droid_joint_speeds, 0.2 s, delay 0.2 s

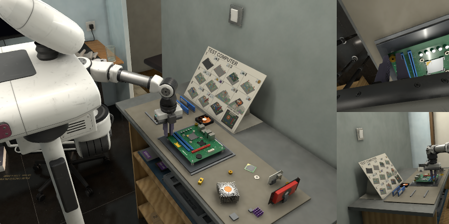R joints -83 104 88 130 79 82 -132, 588 104 58, 0 1 -100, 100 -10 0, 14. Torso joints 595. Base. Camera 84 -765 827, 42 72 -55, 86 -50 0

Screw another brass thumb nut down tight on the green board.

[-0.01, -0.20, -0.11, 0.02, 0.11, 0.18, 2.18, 1.00, -0.004, 0.000, 0.000, 0.00]
